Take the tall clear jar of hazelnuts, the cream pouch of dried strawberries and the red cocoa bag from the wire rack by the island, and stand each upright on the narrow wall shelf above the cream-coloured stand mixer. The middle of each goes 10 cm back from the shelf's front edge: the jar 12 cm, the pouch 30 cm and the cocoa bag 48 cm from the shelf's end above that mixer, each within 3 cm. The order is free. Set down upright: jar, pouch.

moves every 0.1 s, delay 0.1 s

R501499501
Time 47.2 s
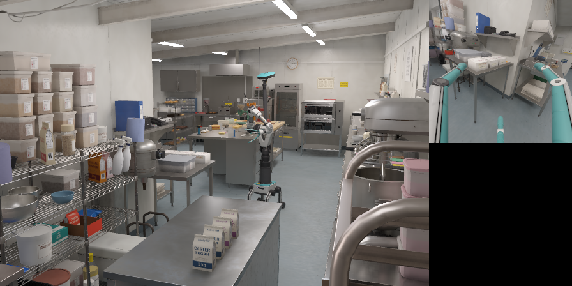C509 R608679999406518471479537591175t500404700i583548700m417548700e626603999

R501497501
R502494501e498497499
R502488501e497493500
R502483501e497488500
R502478501e498484501
R501473501e498479503
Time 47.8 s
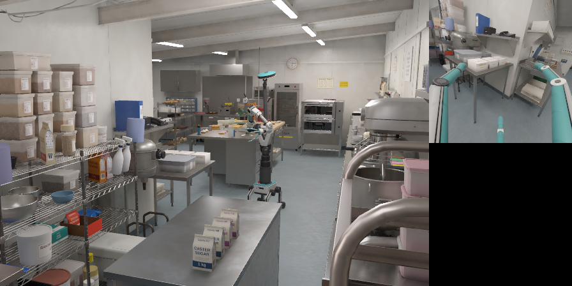C509 R608675999406518471479537591175t500404700i583548700m417548700e625599999

R501469501e498476504
R501466501e497473506
R501468501e499474504
R502470500e499475503
R501472500e500476502
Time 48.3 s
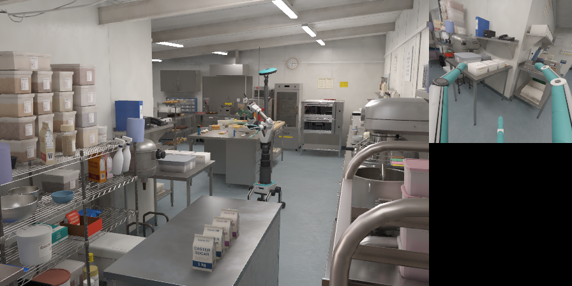C509 R608660999406518471479537591175t500404700i583548700m417548700e624587999

R501474500e500477501
R501474500e500477501
R501475500e500477500
R501473500e499476500
R501473501e499476500
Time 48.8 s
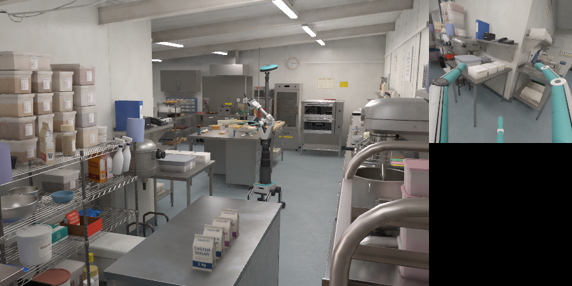C509 R608650999406518471479537591175t500404700i583548700m417548700e624577999

R501472501e498475501
R501473500e499476500
R501472500e498476500
R501474500e498477499
R501474501e498477499
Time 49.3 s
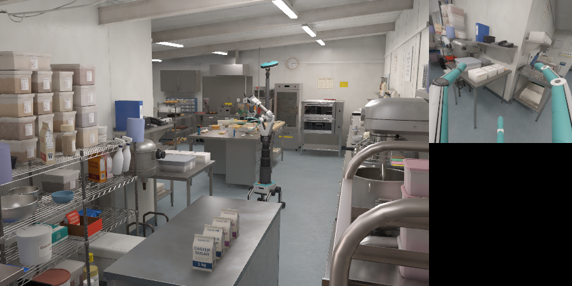C509 R608637999406518471479537591175t500404700i583548700m417548700e624566999

R502475501e499477498
R502472500e498476499
R502472500e498476499
R501473500e498476499
R501474501e498476498
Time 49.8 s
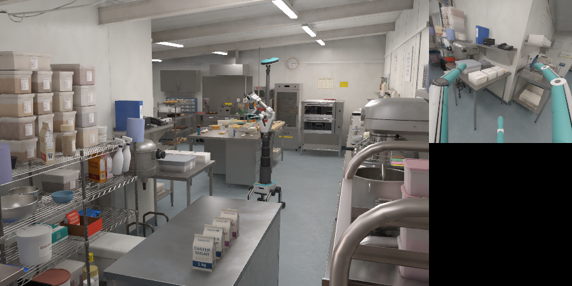C509 R608627999406518471479537591175t500404700i583548700m417548700e623555999

R501473501e497476498
R502473501e497476498
R502473500e497477498
R502474500e497477498
R502476500e497479497
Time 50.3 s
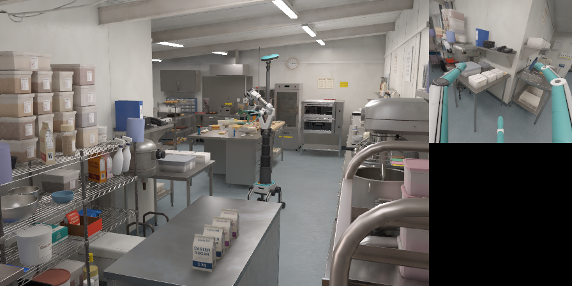C509 R608615999406518471479537591175t500404700i583548700m417548700e622545999

R501481501e497482495
R501486501e497488496
Re497494497
hold
hold
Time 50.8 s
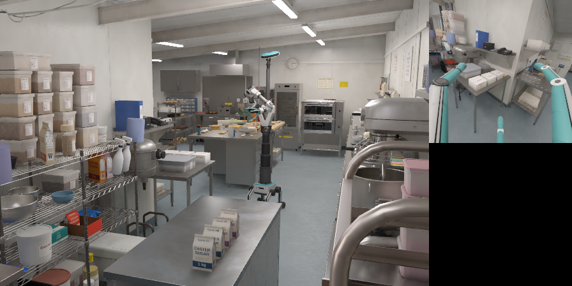C509 R608610999406518471479537591175t500404700i583548700m417548700e621540999

hold
R502499501501500498500
R502501501502500495500e496495505
R501505502504500490500e495490510
R501507502505500486500e493486515
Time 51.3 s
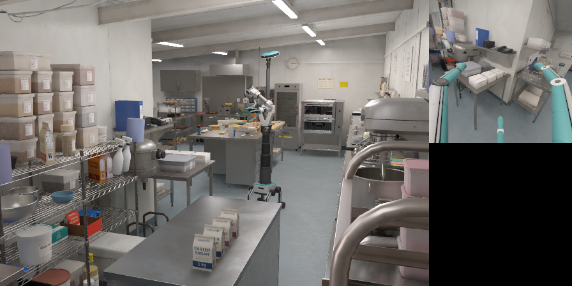C509 R608611999407524471481536591175t500404700i583548700m417548700e620538999

R502508503506500483500e487486518
R504507503506499481500e477490517
R504506503506498480500e468495515
R505505502505498479500e462499514
R505504502504498479500
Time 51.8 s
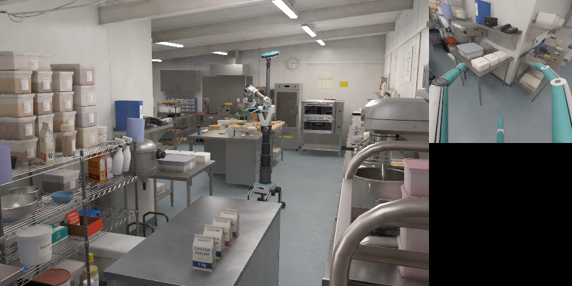C509 R610617999420553473489531594175t500404700i583548700m417548700e610534999

R507502502504497479500
R508499502503496479500
R508496502502496479500
R508494501502496479500
R507492501501496479500
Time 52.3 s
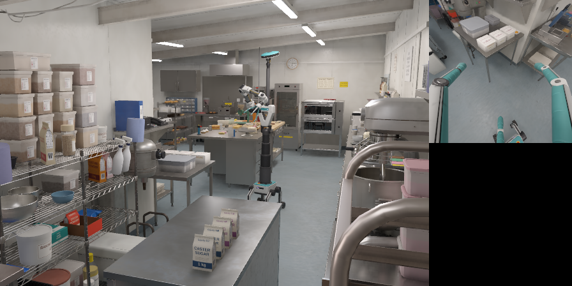C509 R613618999439574472494530595175t500404700i583548700m417548700e593536999

R508489501500496479500
R507487501499496480500e459517518
R507483501498495480500e460519519
R505481501497495480500
R503477500495495480500
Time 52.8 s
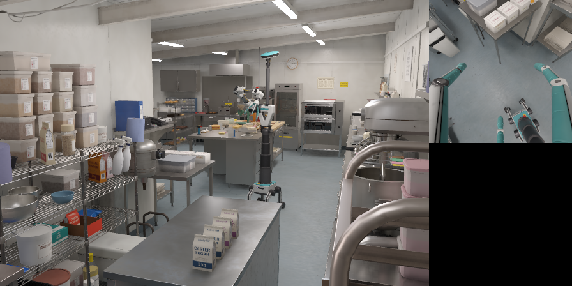C509 R618614999467588468497533594175t500404700i583548700m417548700e577543999

R502475501495495480500
R501472502494495480500
R499470502493495481500
R496466503491496481500
R494464504490496482500
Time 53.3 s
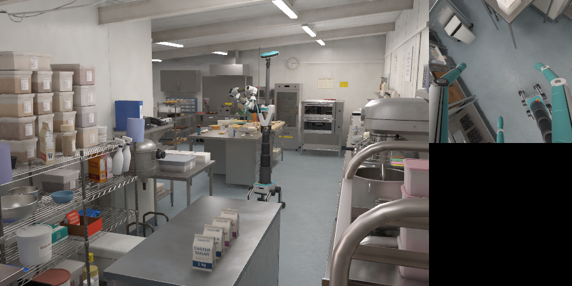C509 R619602999496590458501543590175t500404700i583548700m417548700e562551999

R491461505489497482500
R488460506488497483500
R485458508488497483500
R483456509487497484500e477523538
R480454512486498485500
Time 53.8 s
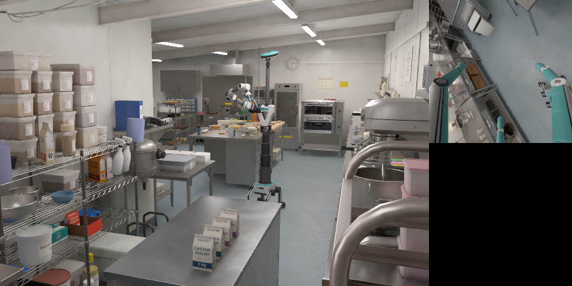C509 R614584999520580443510556582175t500404700i583548700m417548700e551560999

R477452513485499486500
R476454515485500487500
R476458515486500488500
R480466513488500491500
R486474511491500494500
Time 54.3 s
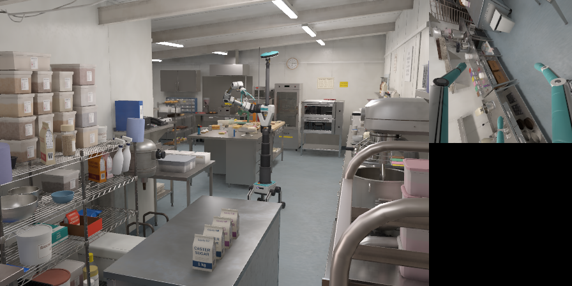C509 R603563999535559427522570568175t500404700i583548700m417548700e545569999

R493485506495500497500
R499492503
R502497500499500499500
hold
hold
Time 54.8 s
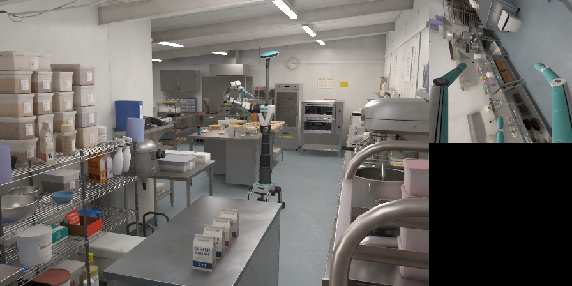C509 R602560999536556425524572565175t500404700i583548700m417548700e544571999

hold
B503500504
B509499510
B516499518
B523498526
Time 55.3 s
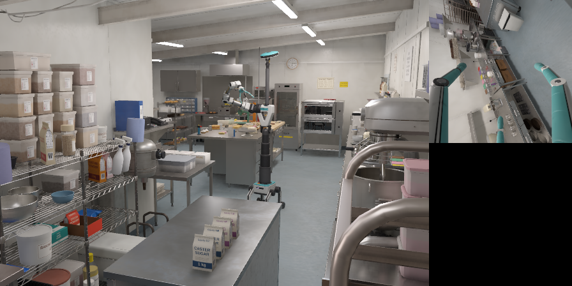C509 R603560999539556426522572566175t500404700i583548700m417548700e542571999

B530498533
B536498540
B542498546
B547498553
B552498559
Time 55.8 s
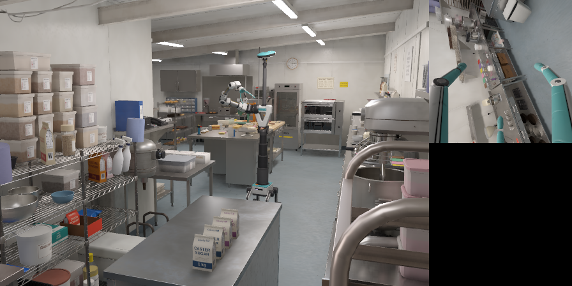C509 R608560999549556433512572568175t500404700i583548700m417548700e530571999

B557498564
B562498568
B566498573
B568499577
B571499580
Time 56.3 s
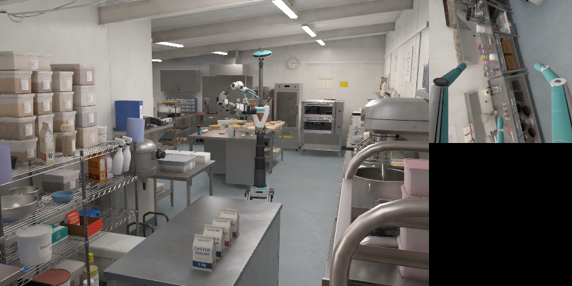C509 R625560999565556448494572569175t500404700i583548700m417548700e523571999

B573499582
B574499583
B575499584
B576499584
B575499584
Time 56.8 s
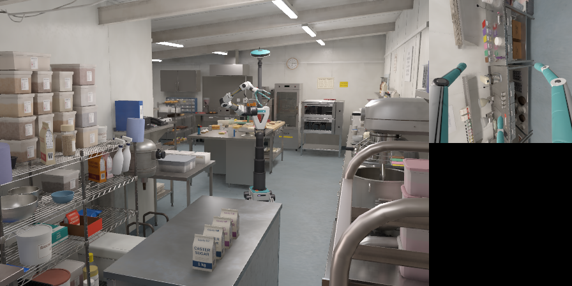C509 R664560999578556472471572563175t500404700i583548700m417548700e538570999

B573499583
B571499581
B569498578
B567498574
B563498570
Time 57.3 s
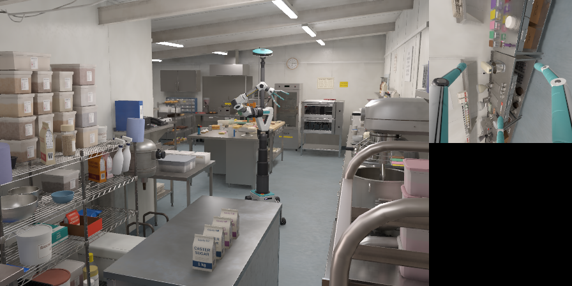C509 R707560999583556495455572553175t500404700i583548700m417548700e572570999

B559499566
B554498561
B549498555
B543498549
B538498543
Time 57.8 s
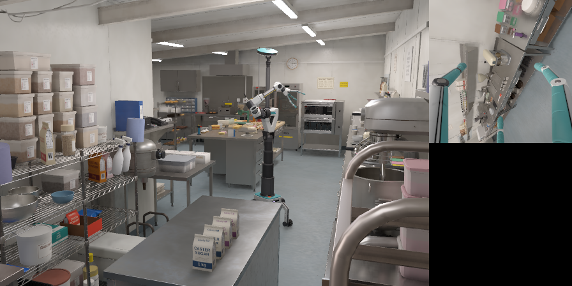C509 R739561999582556511445572543175t500404700i583548700m417548700e609571999

B532498536
B525499529
B518499521
B512499513
B506499506
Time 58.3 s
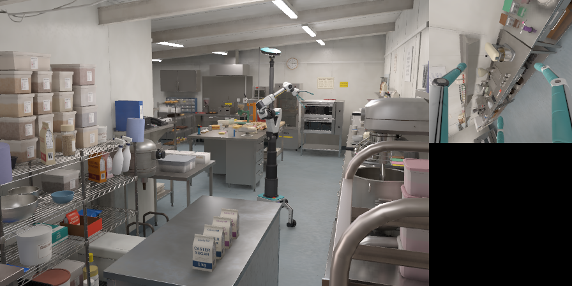C509 R757560999581556519441572537175t500404700i583548700m417548700e628571999

B501498504
B498493507
B497487513
B496482520
B496476526
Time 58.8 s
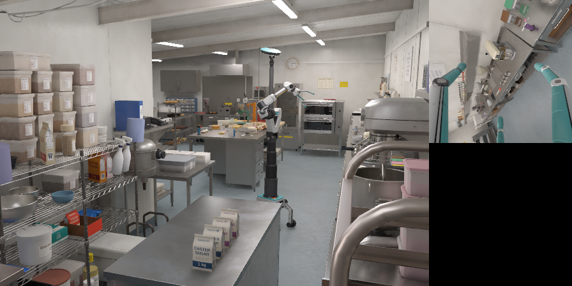C509 R756560999580556523440572535175t500404700i583548700m417548700e628572999

B495471531
B495466537
B494462542
B494457547
B493453552
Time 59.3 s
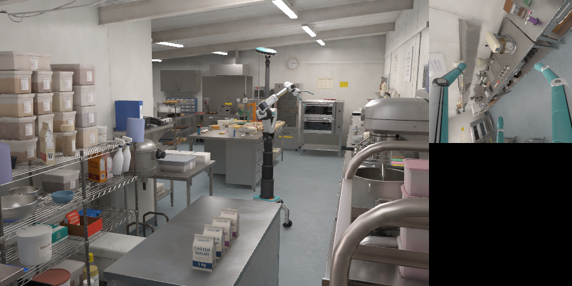C509 R754560999576556533436572526175t500404700i583548700m417548700e632572999

B493449557
B492445561
B492442564
B492439567
B493436570
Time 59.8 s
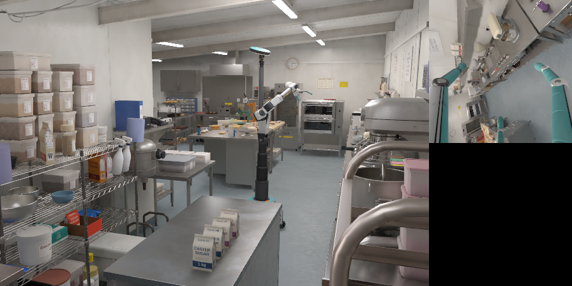C509 R750560999567556549431572511175t500404700i583548700m417548700e644572999

B492434572
B492433574
B492431575
B492430576
B491431576
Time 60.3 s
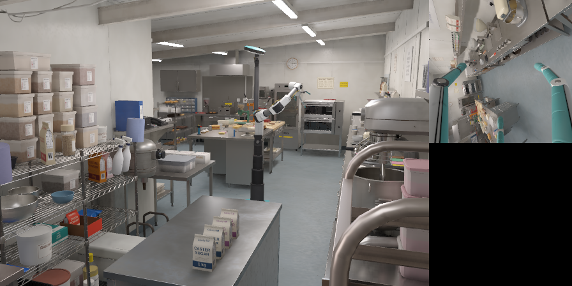C509 R745560999551556566431572492175t500404700i583548700m417548700e665572999

B492431576
B492431575
B492432574
B492434573
B492436570
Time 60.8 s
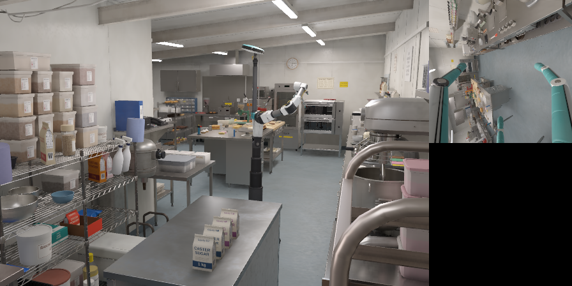C509 R741560999529556578436572472175t500404700i583548700m417548700e692571999

B492439567
B492442565
B493445561
B493448557
B494452553
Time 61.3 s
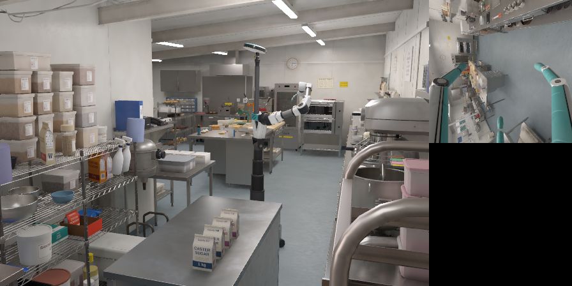C509 R738560999512556582443572460175t500404700i583548700m417548700e719571999

B494456549
B494460543
B494465538
B495471533
B496476527
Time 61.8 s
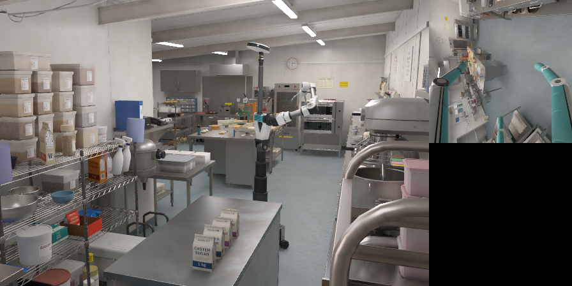C509 R736560999500556583450572452175t500404700i583548700m417548700e737571999

B497481521
B498486515
B499492509
hold
hold
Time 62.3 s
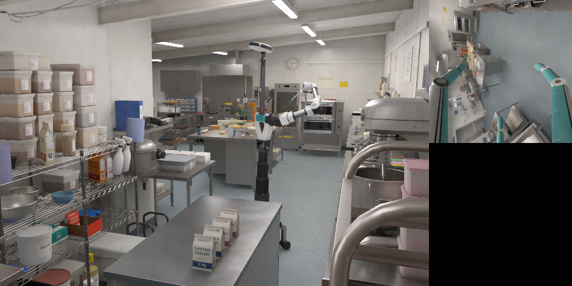C509 R736560999495556583453572449175t500404700i583548700m417548700e744571999

hold
B498500500
B494499501
B488499502
B481499502
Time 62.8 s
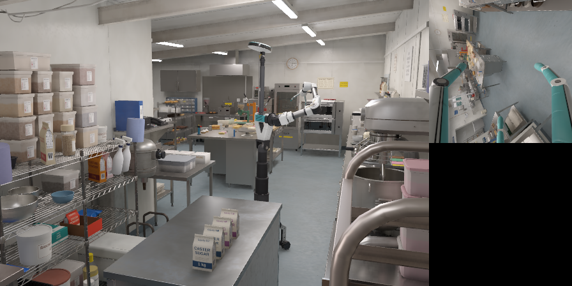C509 R733561999495556583453572449175t500404700i583548700m417548700e742571999

B475498502
B470498503
B465498503
B459498504
B454498504
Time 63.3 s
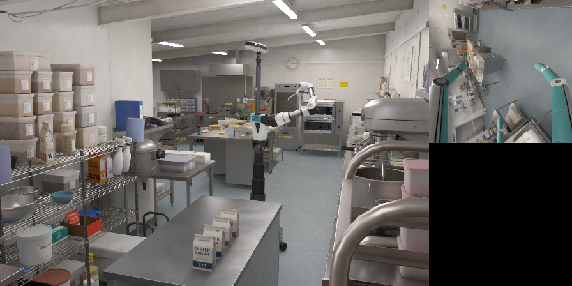C509 R720561999494556583453572448175t500404700i583548700m417548700e729571999

B449497505
B445497505
B441496506
B438496506
B434496506
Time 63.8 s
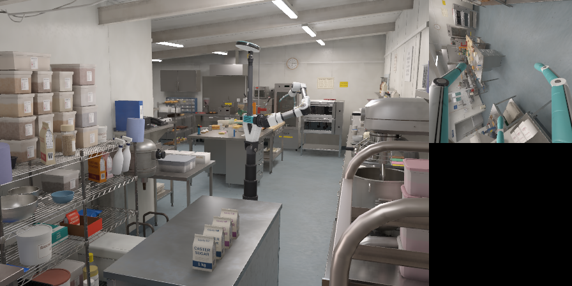C509 R692560999493556583455572447175t500404700i583548700m417548700e707571999

B431496506
B429496507
B427496507
B425496507
B424495507
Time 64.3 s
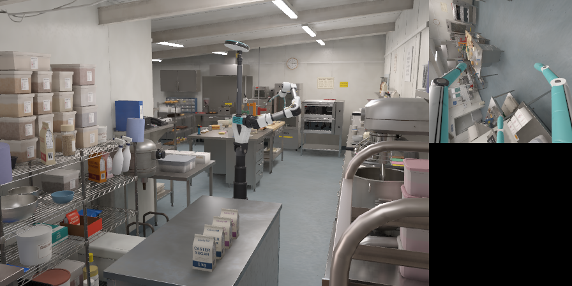C509 R664560999491556582456572446175t500404700i583548700m417548700e679571999

B424495507
B424495507
B424496507
B425496507
B427496507
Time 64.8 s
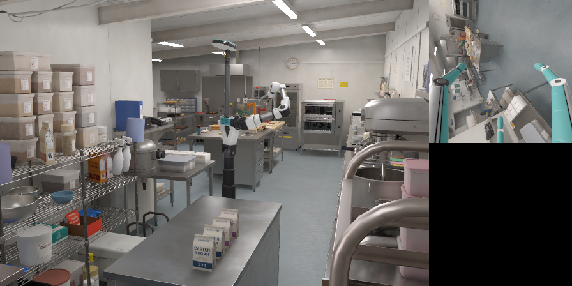C509 R631560999489556582457572445175t500404700i583548700m417548700e650571999

B429495506
B431496506
B433496506
B437496506
B441496506
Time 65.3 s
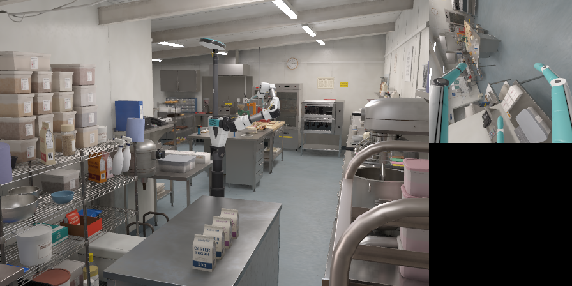C509 R600560999487556582459572444175t500404700i583548700m417548700e624571999

B445497505
B448497505
B453497504
B458498504
B464498503
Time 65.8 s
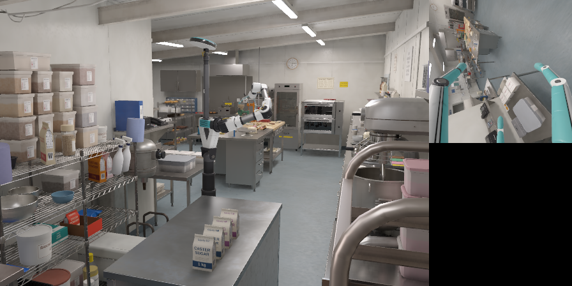C509 R582560999485556582459572444175t500404700i583548700m417548700e606571999

B469498503
B475498503
B481499502
B487499501
B492500501
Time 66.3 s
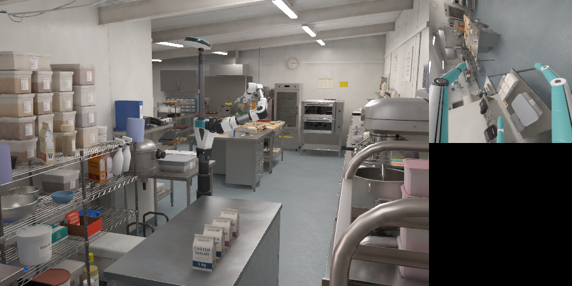C509 R573560999485556582460572443175t500404700i583548700m417548700e598571999

hold
hold
hold
hold
hold
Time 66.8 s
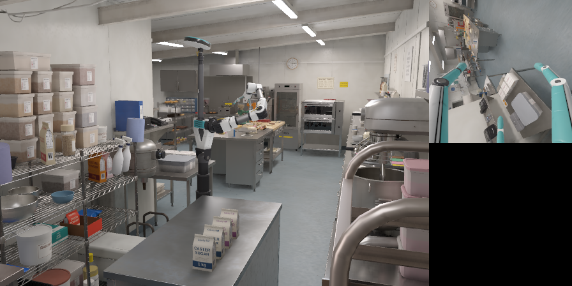C509 R572560999484556582460572443175t500404700i583548700m417548700e597571999

hold
B495501505
B484503515
B472504528
B461505539
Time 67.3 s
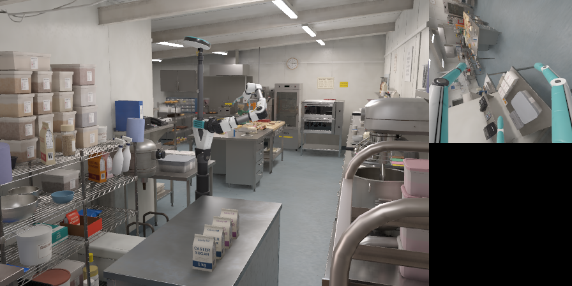C509 R565561999481556581462572442175t500404700i583548700m417548700e594571999

B451507548
B442508556
B437508562
B434507565
B433507566
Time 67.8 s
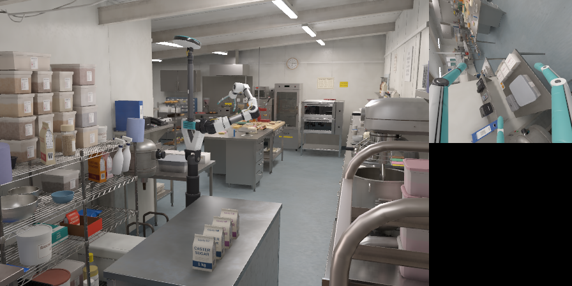C509 R521560999465556575475572435175t500404700i583548700m417548700e578571999

B434507564
B439507560
B445506554
B454506546
B464505536
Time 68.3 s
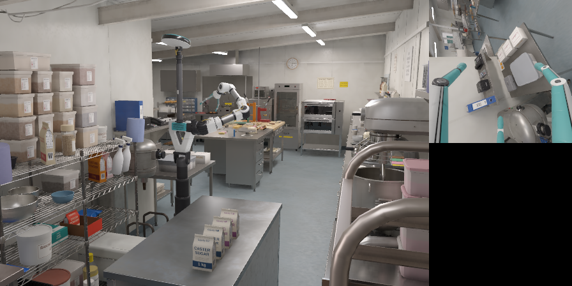C509 R478560999449556566490572431175t500404700i583548700m417548700e561572999

B476504524
B488502512
B495501503
B493500499
B487500499
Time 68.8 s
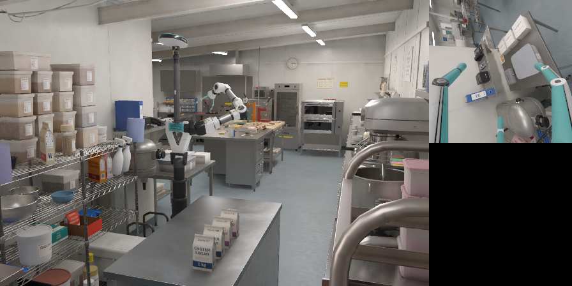C509 R472561999447556564492572431175t500404700i583548700m417548700e556572999

B480500500
B474500500
B467500500
B461500500
B455500500
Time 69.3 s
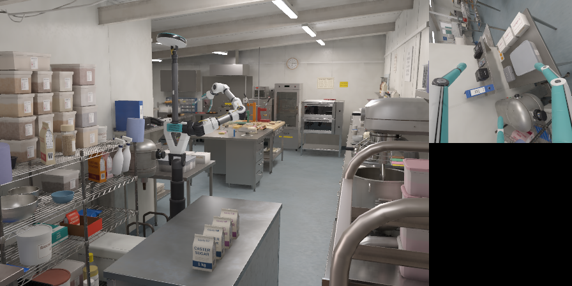C509 R466561999447556564492572431175t500404700i583548700m417548700e551571999

B450500500
B446501500
B441501500
B437500500
B433500500
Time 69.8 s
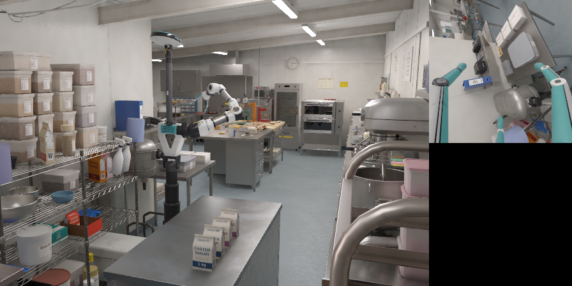C509 R455560999447556564492572431175t500404700i583548700m417548700e541571999

B431500500
B428500500
B427500500
B425501500
B425501500
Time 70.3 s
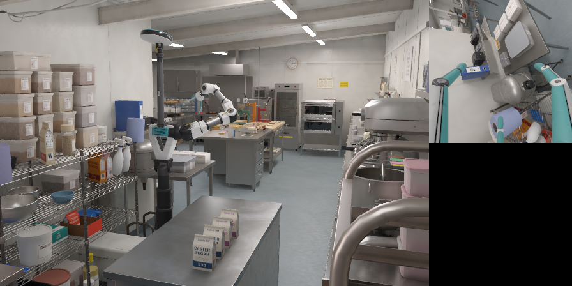C509 R443560999447556564492572431175t500404700i583548700m417548700e527571999

B424501500
B425501500
B426500500
B428500499
B430500499
